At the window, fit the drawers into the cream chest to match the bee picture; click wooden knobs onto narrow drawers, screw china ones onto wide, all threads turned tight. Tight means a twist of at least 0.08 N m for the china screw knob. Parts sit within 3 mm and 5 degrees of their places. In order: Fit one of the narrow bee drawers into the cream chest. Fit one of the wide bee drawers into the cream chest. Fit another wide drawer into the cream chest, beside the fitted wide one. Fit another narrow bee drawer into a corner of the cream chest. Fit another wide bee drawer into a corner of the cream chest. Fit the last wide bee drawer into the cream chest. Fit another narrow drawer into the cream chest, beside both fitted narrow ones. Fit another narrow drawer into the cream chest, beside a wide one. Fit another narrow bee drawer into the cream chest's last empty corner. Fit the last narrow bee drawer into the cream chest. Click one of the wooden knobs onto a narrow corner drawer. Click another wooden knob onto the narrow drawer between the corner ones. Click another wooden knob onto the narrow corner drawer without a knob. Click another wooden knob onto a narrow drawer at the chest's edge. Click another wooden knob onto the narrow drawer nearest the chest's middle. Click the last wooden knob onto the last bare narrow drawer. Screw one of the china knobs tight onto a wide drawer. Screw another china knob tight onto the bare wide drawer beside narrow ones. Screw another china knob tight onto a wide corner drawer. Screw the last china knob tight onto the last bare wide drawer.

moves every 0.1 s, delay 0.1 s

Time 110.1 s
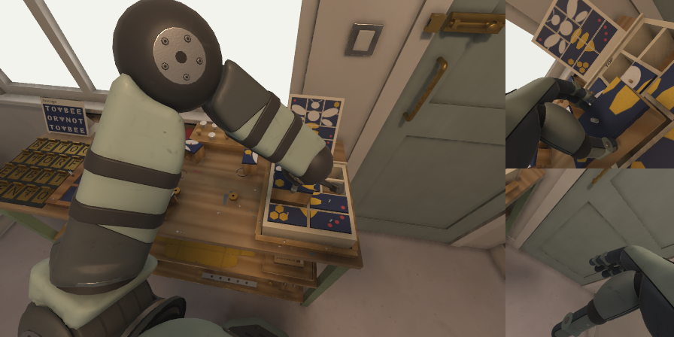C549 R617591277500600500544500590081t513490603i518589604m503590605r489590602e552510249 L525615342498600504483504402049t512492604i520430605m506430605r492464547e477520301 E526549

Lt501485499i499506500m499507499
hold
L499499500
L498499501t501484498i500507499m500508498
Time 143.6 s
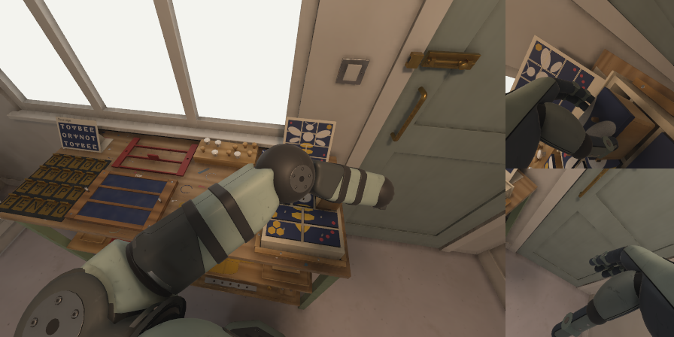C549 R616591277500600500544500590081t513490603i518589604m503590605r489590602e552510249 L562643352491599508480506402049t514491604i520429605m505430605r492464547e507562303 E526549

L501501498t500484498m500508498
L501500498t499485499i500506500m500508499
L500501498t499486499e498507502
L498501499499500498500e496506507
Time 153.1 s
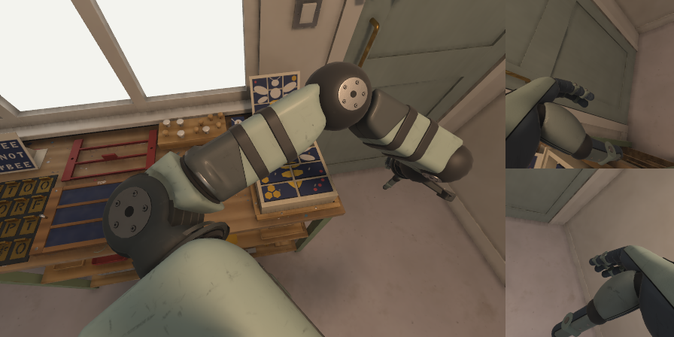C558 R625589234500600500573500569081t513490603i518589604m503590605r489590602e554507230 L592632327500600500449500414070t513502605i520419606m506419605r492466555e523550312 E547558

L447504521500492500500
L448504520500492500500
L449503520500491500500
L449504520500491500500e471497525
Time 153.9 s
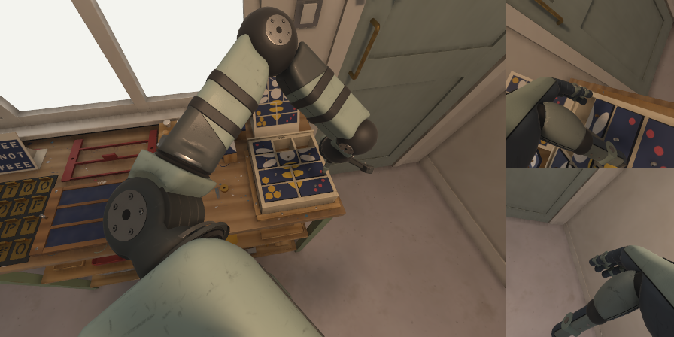C558 R625589233500600500573500569081t513490603i518589604m503590605r489590602e555507230 L551636345500600500472500404079t513506605i520415606m506415605r492466555e501544333 E547558

L449503520500489500500
L449503520500489501500
L449504520500489500500e468496510
L449504520500489500500e468496508
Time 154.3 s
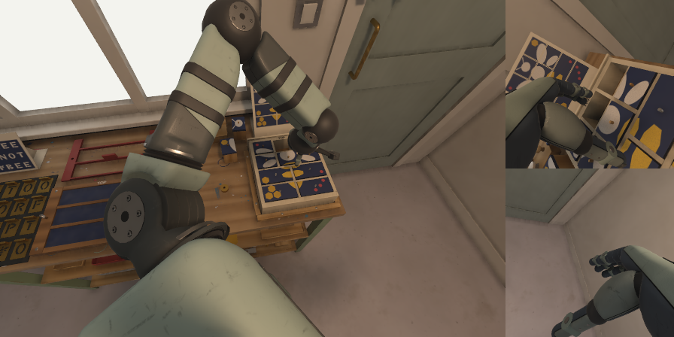C558 R625589233500600500573500569081t513490603i518589604m503590605r489590602e555507230 L527638354500600500489500401079t513506605i520415606m506415605r492466555e484542341 E547558

L449503520500490500500e464499508
L450503519500490501500e460504509
L449504519500490501500
L449504520500490500500
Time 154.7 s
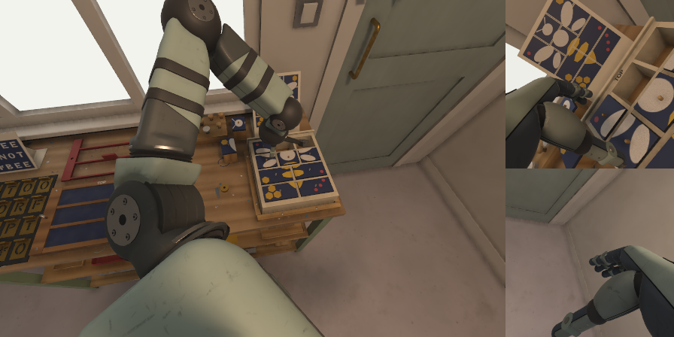C558 R625588234500600500573500569081t513490603i518589604m503590605r489590602e555507230 L509639362500600499502499400079t513506605i520415606m506415605r492466555e472542344 E547558

L449503520501491500500
L449503520501492501500
L450503519500493501500e444517495
L452503518500494500500
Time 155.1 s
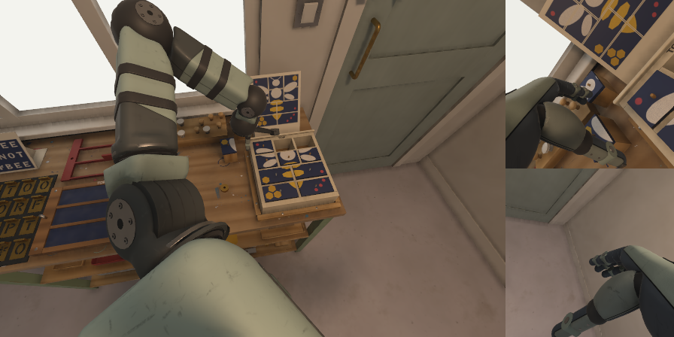C558 R625588234500600500573500569081t513490603i518589604m503590605r489590602e555507230 L489641371500600500515500401079t513506605i520415606m506415605r492466555e451545344 E547558

L460503514501495500500
L470502510501497500500
L484500505500498501500
L495499501
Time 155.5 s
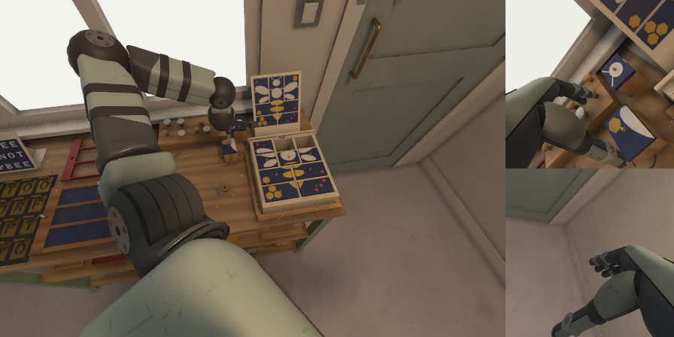C558 R625588234500600500573500569081t513490603i518589604m503590605r489590602e556507230 L474642377501600500521500402079t513506605i520415606m506415605r492466555e430554340 E547558

hold
hold
hold
hold
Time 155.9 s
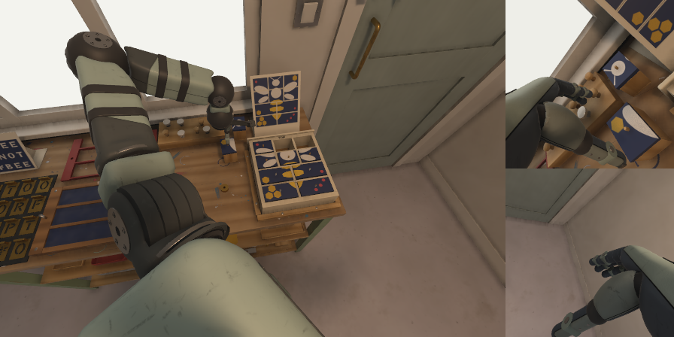C558 R625588234500600500573500569081t513490603i518589604m503590605r489590602e555507230 L473642377500600499521499402079t513506605i520415606m506415605r492466555e428555340 E547558

hold
L500499497
hold
hold
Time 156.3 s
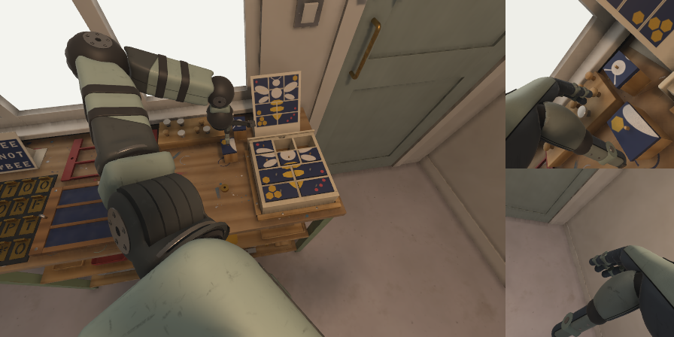C558 R625588234500600500573500569081t513490603i518589604m503590605r489590602e555507230 L474642377500600499521499402079t513506605i520415606m506415605r492466555e429555340 E547558

L500498499
hold
L500505499
L501517498
L501526498501501500500
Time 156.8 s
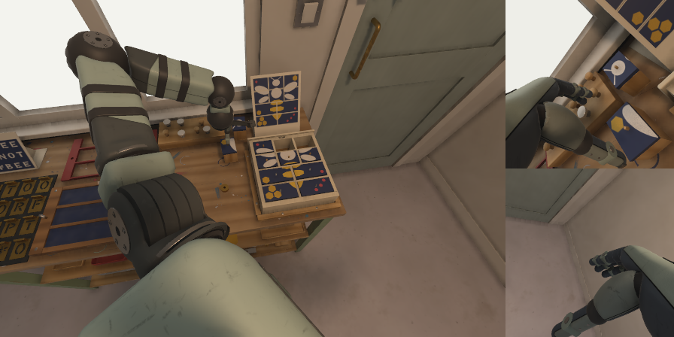C558 R625588234500600500573500569081t513490603i518589604m503590605r489590602e555507230 L474643377500600499521499402079t513506605i520415606m506415605r492466555e429555340 E547558

L501531499
L501530499
L501525499
L500516498
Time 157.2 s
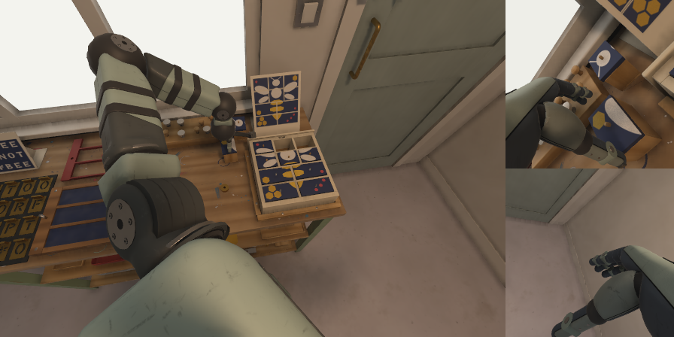C558 R625588234500600500573500569081t513490603i518589604m503590605r489590602e555507230 L474655377500600500520500402079t513506605i520415606m506415605r492466555e436558344 E547558

hold
hold
hold
L500499499
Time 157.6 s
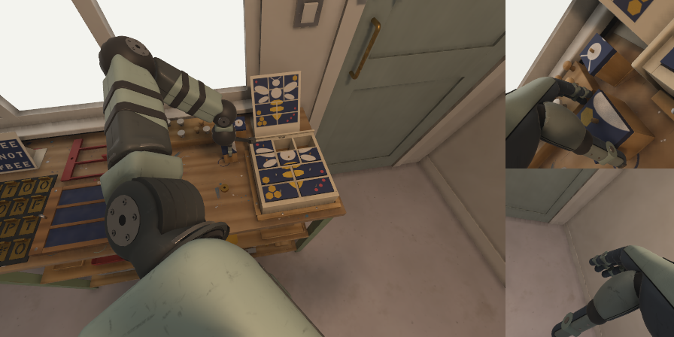C558 R625588234500600500573500569081t513490603i518589604m503590605r489590602e555507230 L474659377500600500520500402079t513506605i520415606m506415605r492466555e438559345 E547558

Lt500499500m500501500
Lt500495500i500504500m500505500
Li500507500
Lt500496500i500503500m500505500
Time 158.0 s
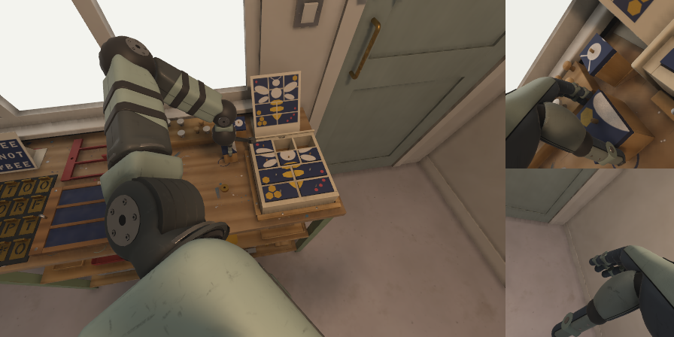C558 R625588234500600500573500569081t513490603i518589604m503590605r489590602e555507230 L474660377500600500520500402073t513503605i520418606m505418605r492466555e438559345 E547558

Lt500496500i500503500m500505500
Lt500493501m500503500
Lt500477500i499510501m500510499r500500498
Lt502462496i499517501m499518498
L500496499t502460494i499519500m499520497r500500498
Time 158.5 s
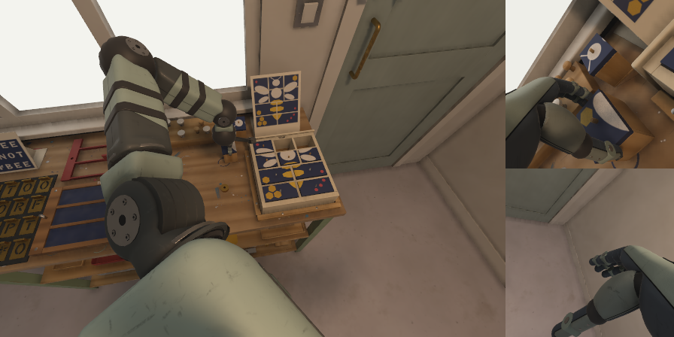C558 R625588234500600500573500569081t513490603i518589604m503590605r489590602e555507230 L474660377500600500520500402065t513499605i520421606m505421605r492466554e438559345 E547558

L500484499i499520500m500521497r500500498
L500470499t502462494m500520497r500500498e483493492
L500455498t502463494r500500498e477490488
L501447498500501500500i499519500r500500498
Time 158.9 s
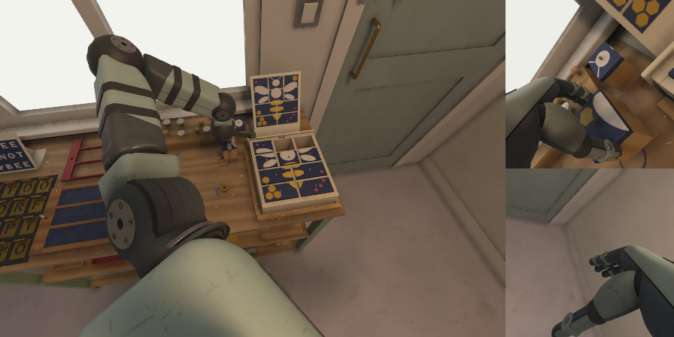C558 R625588234500600500573500569081t513490603i518589604m503590605r489590602e555507229 L474652377500600500520500402064t513498605i520421606m505421605r492466552e434558343 E547558

L511451499501507500500
L523462500501515501500r500500498
L535479500501522502500
L542492500501525501500t502465495i499518500m500519498r500499498
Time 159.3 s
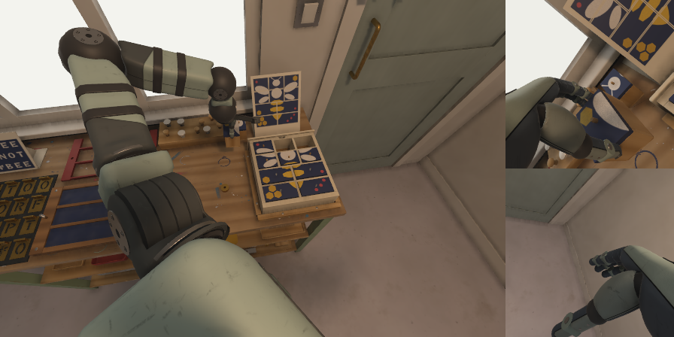C558 R625588234500600500573500569081t513490603i518589604m503590605r489590602e556507230 L481634377500600501506501400064t513498605i520421606m505421605r492466549e428553339 E547558

L543499500501527501500t502466496
L542499501501529501500t502467496i499517500m499518498
L541499500501530500500r500499499
L541499500501531500500t502465495i499518500m499519498
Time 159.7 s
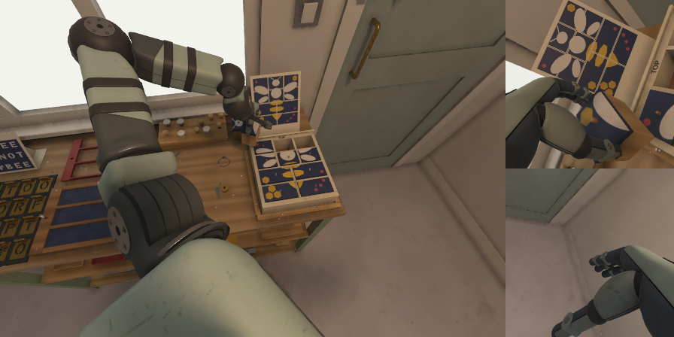C558 R625588234500600500573500569081t513490603i518589604m503590605r489590602e555507230 L498633378498600503467503406064t513498605i520421606m505421605r492465548e433550341 E547558

L540499500501531500500
L540499501502531499500
L540499501502531499500
L541499501501530499500
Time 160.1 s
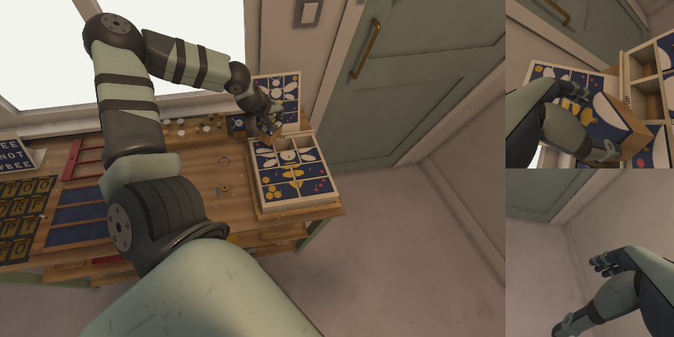C558 R625588234500600500573500569081t513490603i518589604m503590605r489590602e555507230 L515633378500600506430504429064t513498605i520421606m505421605r492464547e438549343 E547558

L542499500501530499500
L543499500501529499500
L545499500502526499500
L544500500501522499500
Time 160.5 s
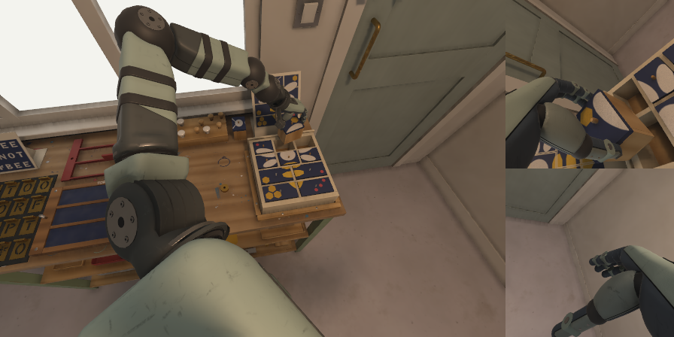C558 R625588234500600500573500569081t513490603i518589604m503590605r489590602e555507230 L533633378503600507407505464064t513498605i520421606m505421605r492464547e450548345 E547558

L535506500501516499500
L524511499500510499500
L511509499
hold
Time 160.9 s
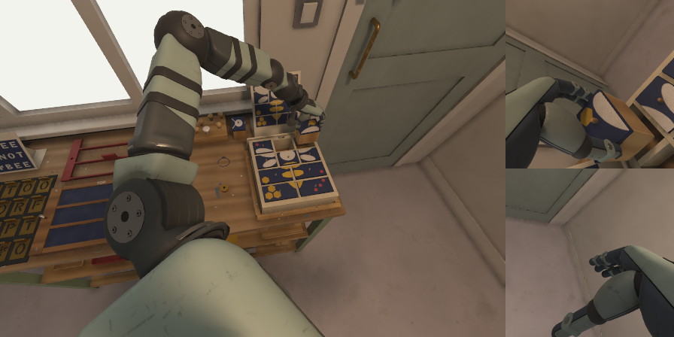C558 R625588233500600500573500569081t513490603i518589604m503590605r489590602e554507230 L546636378505600507401506484064t513498605i520421606m505421605r492464547e464550347 E547558

hold
hold
hold
L499501498501500499500t501465495e497506502
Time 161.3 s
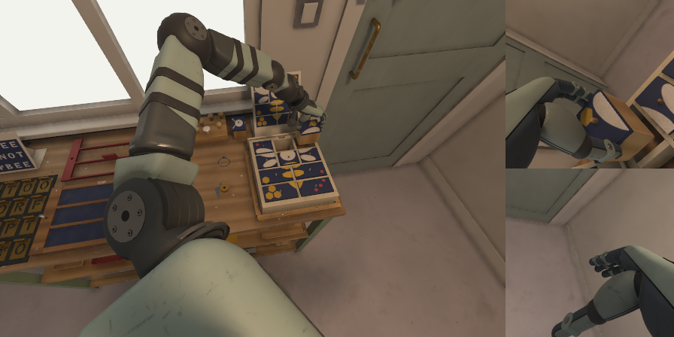C558 R625588233500600500573500569081t513490603i518589604m503590605r489590602e555507230 L546637379506600507401507484064t513498605i520421606m505421605r492464547e466551347 E547558

L498503497502501498500e495507502
L497504497502501497500
L497504497
L497504498501500499500
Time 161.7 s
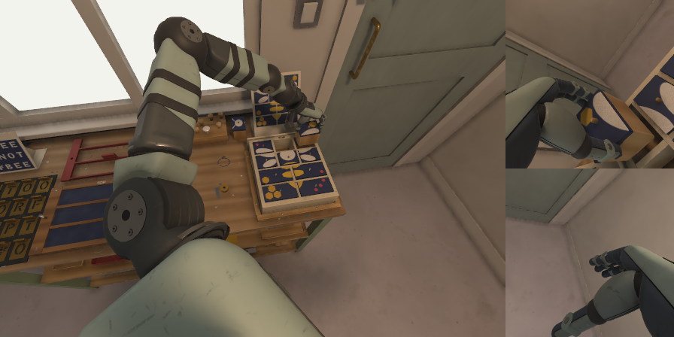C558 R625588233500600500573500569081t513490603i518589604m503590605r489590602e555507229 L545638378509599509402510485064t513498605i520421606m505421605r492464547e463553348 E547558

L499504498501500499500
L499504498
L498503498
L497501497
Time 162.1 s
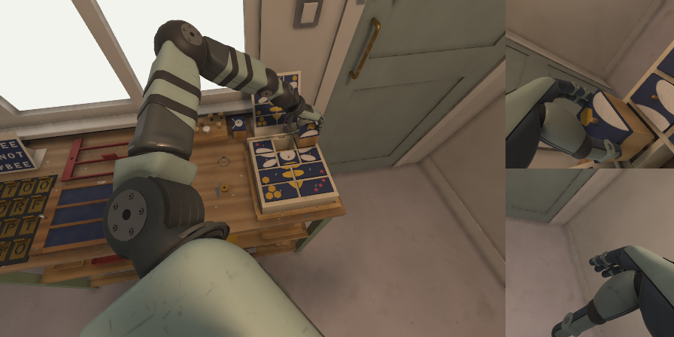C558 R625588233500600500573500569081t513490603i518589604m503590605r489590602e555507230 L545640378510599510402511485064t513498605i520421606m505421605r492464547e463554348 E547558

L497500497
L498500498
L500501499499500502500
L501502500497500503500
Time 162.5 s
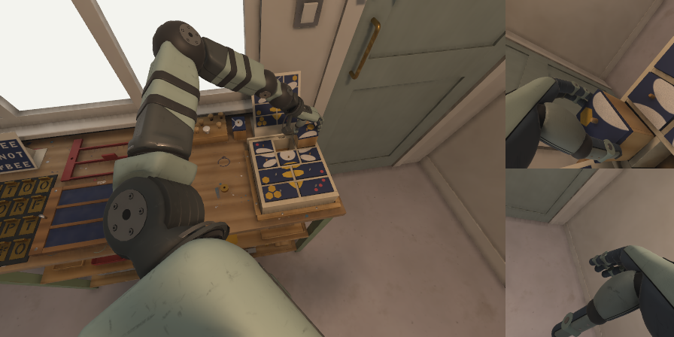C558 R625588233500600500573500569081t513490603i518589604m503590605r489590602e555507230 L544641378510599510402511485064t513498605i520421606m505421605r492464547e462554348 E547558

L502503501497500504500
L502503501497500504500t500467496i499517500m500518498
L502503501497500504500
L502504501497500503500
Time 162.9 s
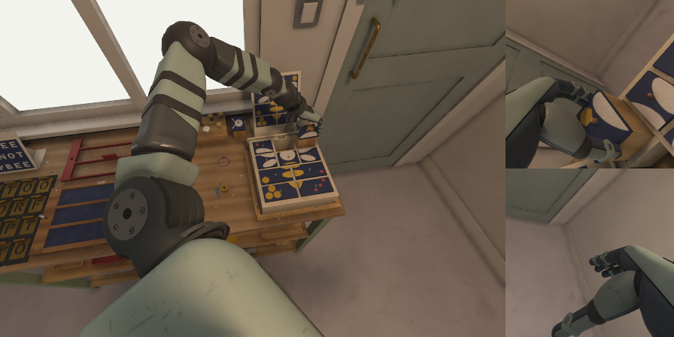C558 R625588233500600500573500569081t513490603i518589604m503590605r489590602e555507229 L545642378504600505401505485064t513498605i520421606m505421605r492464547e466555348 E547558

L502505500498500503500
L501505500499500502500t501466495i499518500
L501504499
L500504499
